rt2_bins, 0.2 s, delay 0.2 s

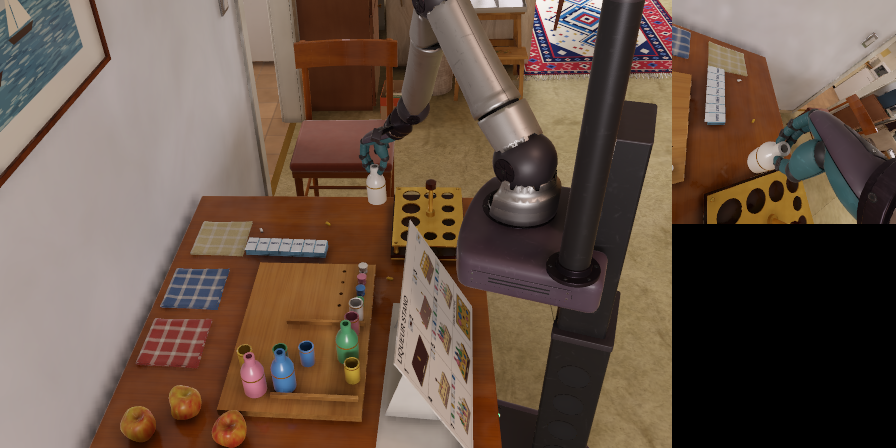R 468 -285 232, 0 0 -100, 93 -37 0, 14, tips 15 33 124, 23 63 125, 6 61 124, -10 43 56, -22 42 51. Base. Camera -72 1106 1200, 34 -72 -61, -92 -38 -7

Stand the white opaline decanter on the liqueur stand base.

0 118 92 120 128 128 131 253 128 128 128 128 128 128 128 128 128 128 128 128 128 128 128 128 128 128
